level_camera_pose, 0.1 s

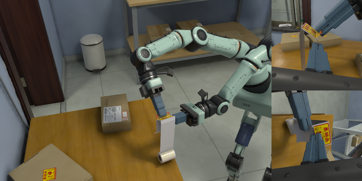R 58 661 745, 30 68 -66, 30 -73 -61, 0. L 89 703 747, -91 -5 -42, -42 16 89, 0. Camera 875, -3 60 80, 100 6 0
R514665436530568434530427439000 L522676437409495458458516589000

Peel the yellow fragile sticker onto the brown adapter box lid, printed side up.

R516665433528568433531427439000 L523678434409494458458517589000
